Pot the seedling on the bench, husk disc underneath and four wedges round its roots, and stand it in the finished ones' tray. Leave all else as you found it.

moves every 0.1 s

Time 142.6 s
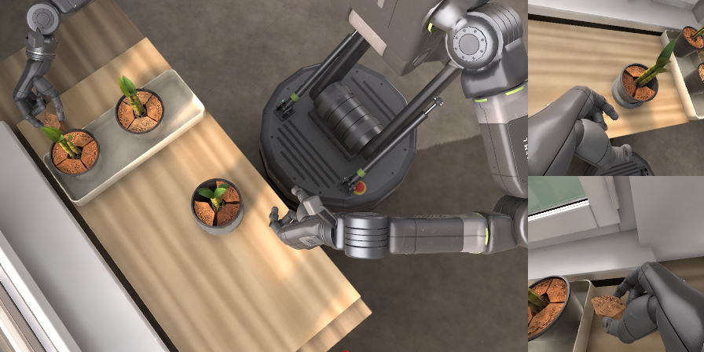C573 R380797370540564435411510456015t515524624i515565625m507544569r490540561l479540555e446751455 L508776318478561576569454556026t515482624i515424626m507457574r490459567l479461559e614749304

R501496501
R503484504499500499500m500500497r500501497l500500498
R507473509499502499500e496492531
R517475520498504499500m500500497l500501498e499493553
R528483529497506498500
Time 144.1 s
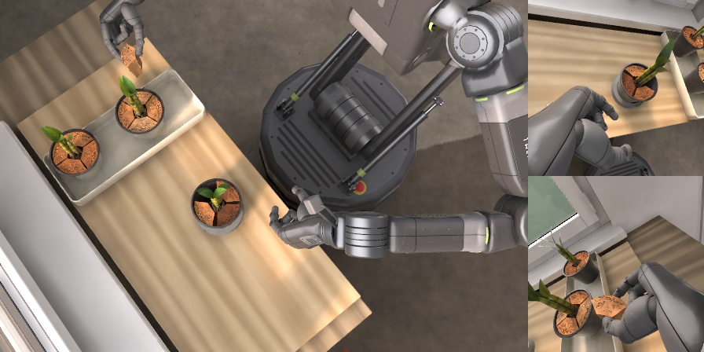C573 R427780402522549416403520486016t515524624i515566625m507545563r490543556l478542551e464735518 L508776319478561576569454556026t515482624i515424626m507457574r490459567l479461559e614749304

R547501488498508497500
R549502477499510497500
R546502469500510497500e513563474
R541500461500511496500e512571456
R536498455501514496500e513574436
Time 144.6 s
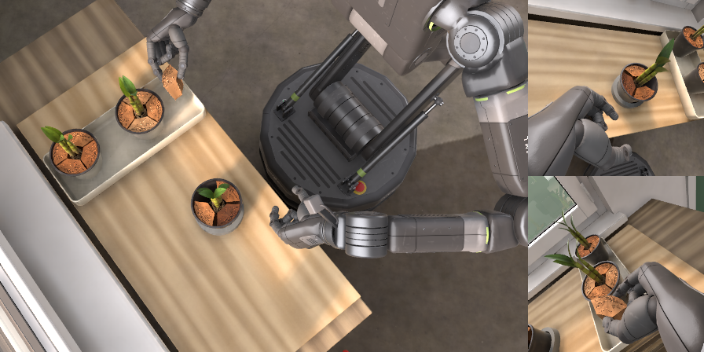C573 R450780387509547412403525504016t515524624i515566625m507545563r490543556l478542551e471761509 L508776319478561576569454556026t515482624i515424626m507457574r490459567l479461559e614749304

R531495452502516495500e514568419
R524492452503517494500e514554409
R518491452503518494500e514538404
R512489453503519494500e514522406
R508488455504519494500e513507411
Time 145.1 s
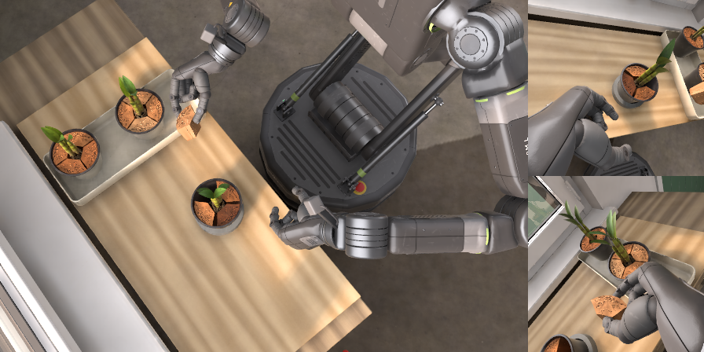C573 R459776362485551415413534535016t515524624i515566625m507545563r490543556l478542551e478786463 L508776318478561576569454556026t515482624i515424626m507457574r490459567l479461559e614749304

R506487457504519494500e508494418
R505487457503518494500e509486424
R504487456503518495500e512481428
R507490459503517495500e508475438
R510496465502513496500e503474453
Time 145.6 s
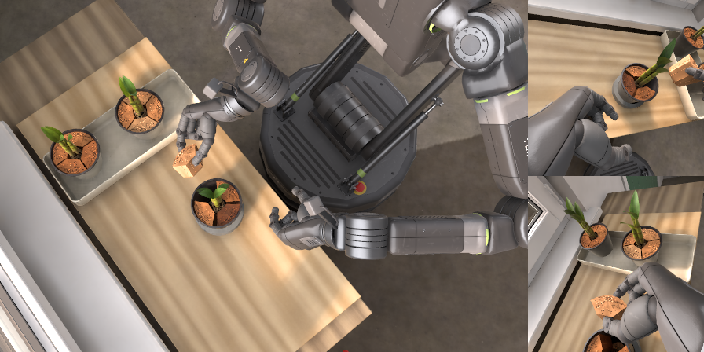C573 R461771340465558427432538563016t515524624i515566625m507545563r490543556l478542551e483778425 L508776318478560576569454556026t515482624i515424626m507457574r490459567l479461559e614749304

R511503472501508498500e503481469
R511508481500504499500e502488482
R510508489e500493491
R505504496
hold
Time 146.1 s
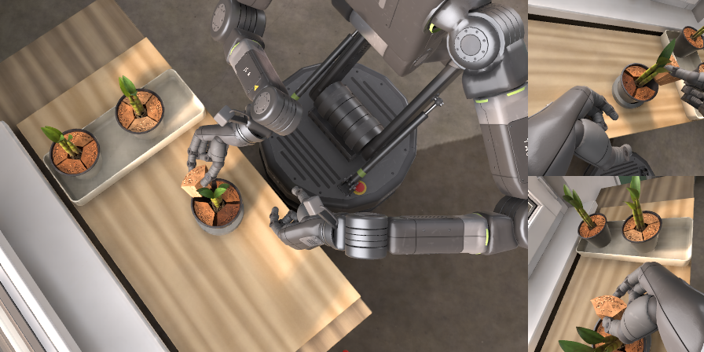C573 R465774332462559429436539566016t515524624i515566625m507545563r490543556l478542551e484772415 L508776318478560576569454556026t515482624i515424626m507457574r490459567l479461559e614749304

hold
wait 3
R499500502
hold
hold
hold
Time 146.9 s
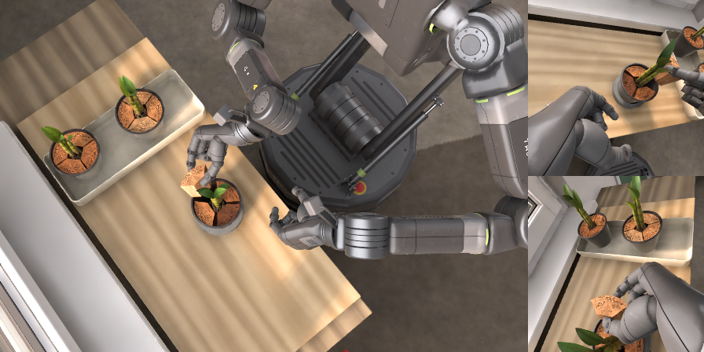C573 R465774332462559429436539566016t515524624i515566625m507545563r490543556l478542551e483772416 L508776318478560576569454556026t515482624i515424626m507457574r490459567l479461559e614749304

R501505501501500499500e496497500
R503511500502499498500e493496500
R503513499502499498500e493496501
R503511499e496497500
R503510498e497498500
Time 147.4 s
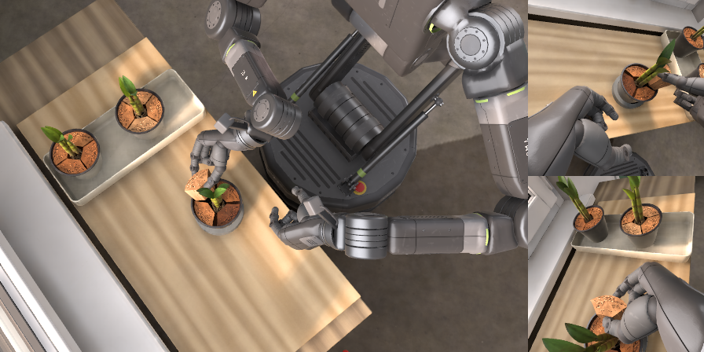C573 R467780332464561430436538567016t515524624i515566625m507545563r490543556l478542551e481771416 L508776318478560576569454556026t515482624i515424626m507457574r490459567l479461559e614749304

R503510499e498499500
R502506500
hold
R500499501
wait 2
Rt501505499i501495499
Rt501500500i500499500e496496499
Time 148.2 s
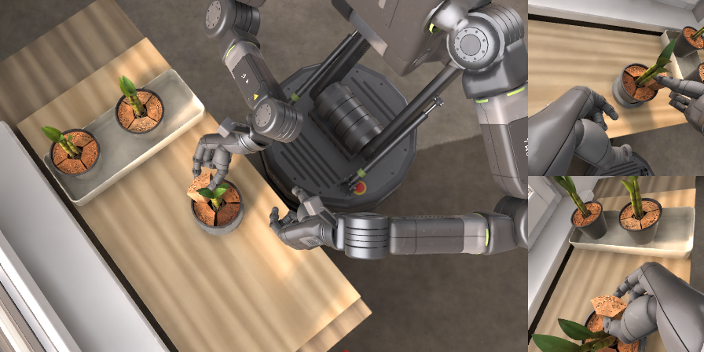C573 R467782331464562430436539567016t515524624i515566625m507545563r490543556l478542551e480771416 L508776318478560576569454556026t515482624i515424626m507457574r490459567l479461559e614749304

R499499502t500499500i500501500
Rt500498500i500502500
Rt500498500i500502500
Rt500497500i500503500
Rt500495500i500507500m500499504r500498504l500498503
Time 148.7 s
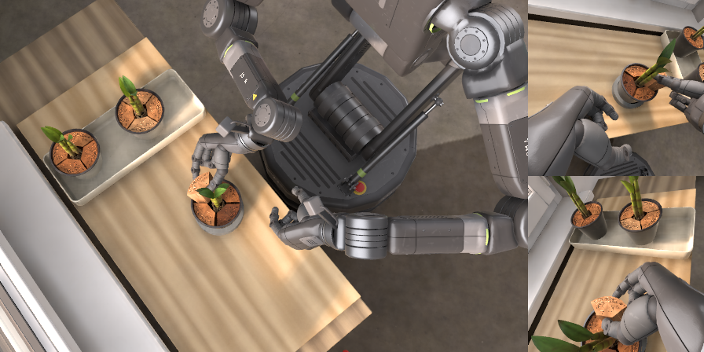C573 R467782331464561430436539567021t515521624i515569625m507545563r490543556l478542551e479770417 L508776318478560576569454556026t515482624i515424626m507457574r490459567l479461559e614749304

Rt500495500m500499507r500499503
Ri500505500m500498507r500498507l501498506
Rt501500500m500500506l501500504
Rt500501500m499500504r500500504l501500502
R499498502r500500502l500500502e495496500
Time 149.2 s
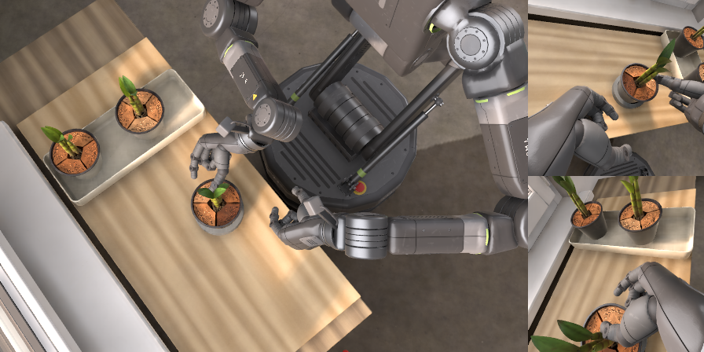C573 R467782331464562430436539567027t515517624i515576625m506543572r490541563l479540557e479770417 L508776318478560576569454556026t515482624i515424626m507457574r490459567l479461559e614749304

R499498503m500500502r500500502e492494500
R498499503l500500502e492494500
Re495496499
Rr500500501
Rl501499501
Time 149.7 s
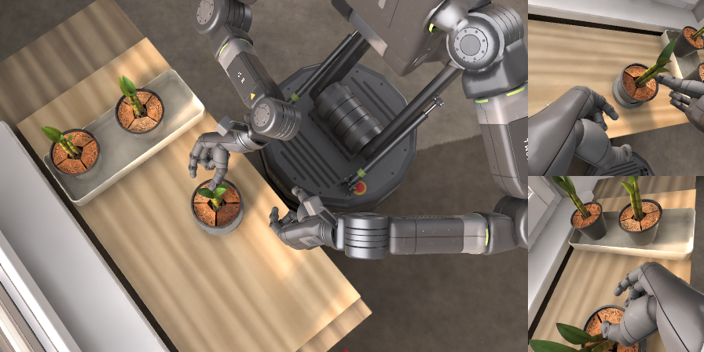C573 R466782332464562430436538567027t515518624i515576625m506543574r490541566l479539559e476768417 L508776318478560577569454556026t515482624i515424626m507457574r490459567l479461559e614749304

hold
hold
Le500505503
Le496517508
R500499501 Le493527512
Le490531515
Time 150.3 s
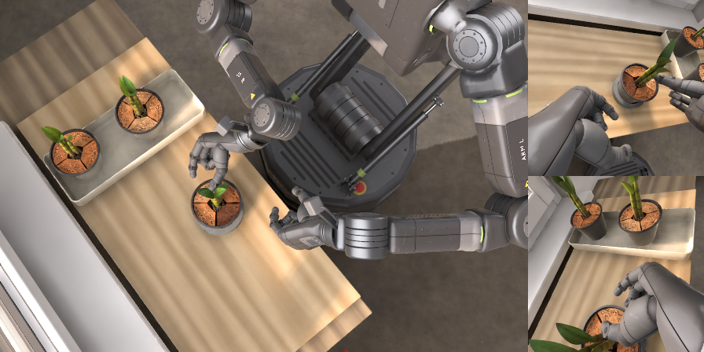C573 R466782332464562430436538567027t515518624i515576625m506543574r490541566l479539560e476768417 L508776318478560577569454556026t515482624i515424626m507457574r490459567l479461559e612755306

Le487531517
Le484531519
Le482531520
Le480530521
L500499501e484521516
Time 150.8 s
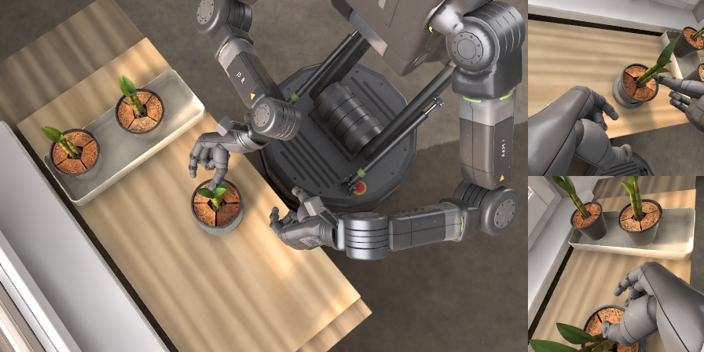C573 R466782332464562430436539567027t515518624i515576625m506543574r490541566l479539560e476768417 L508776318478560577569454556026t515482624i515424626m507457574r490459567l479461559e603772316

hold
hold
hold
R498491507 L506498506499500500500
R497483512e504508504 L512498512497500500500
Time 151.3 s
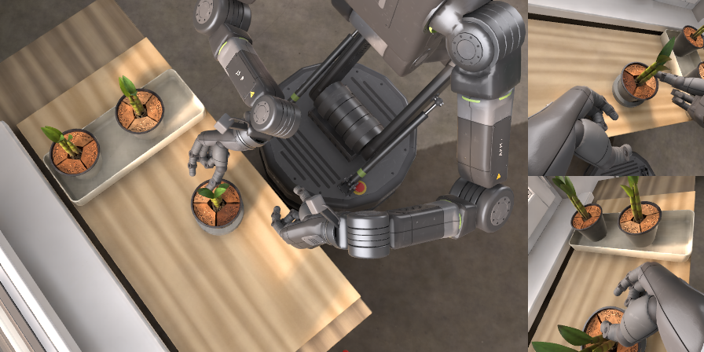C573 R466780333464561430436538567027t515518624i515576625m506543574r490541566l479539560e476768417 L510776319478561576569454557026t515482624i515424626m507457574r490459567l479461559e602774318

R496479516500499501500e535529505 L516498516496500500500
R495482523505496502500e557541507 L522499520498500500500
R493486531510494503500e554534508 L527499521
R495494531513492505500e536522510 L523500519502500500500
R497501527514491506500e521515512 L514499514503500500500
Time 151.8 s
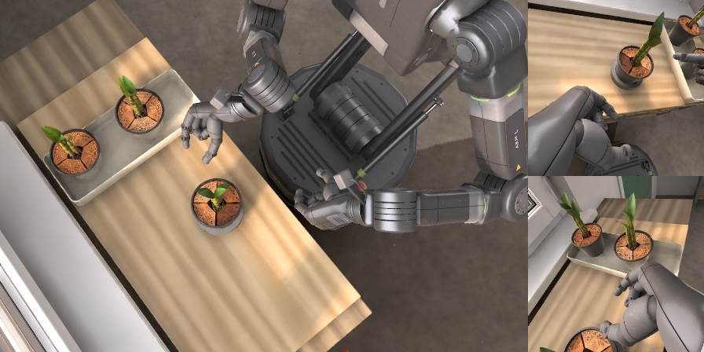C573 R464774346468570435428526564027t515518624i515576625m506543574r490541566l479539560e495782421 L521776328477562575568456558026t515482624i515424626m507457574r490459567l479461559e614774323

R497505523514490506500e513512513 L505499508503501500500
R498507522514490505500e509510513
R499507521515490505500e506509514
R499507521515490505500e504508514
R499506521515489505500e502508516
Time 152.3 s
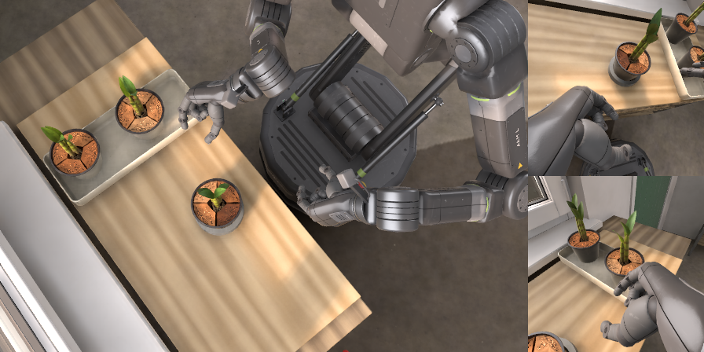C573 R464778358472582450415504553027t515518624i515576625m506543574r490541566l479539560e500787428 L522776329478561576569454556026t515482624i515424626m507457574r490459567l479461559e616775324

R499506521514489505500e500507516
R499507521514490505500e499507517
R499508522514490505500e498506518
R499507522515490505500e496505519
R499506521514490504500e497504519
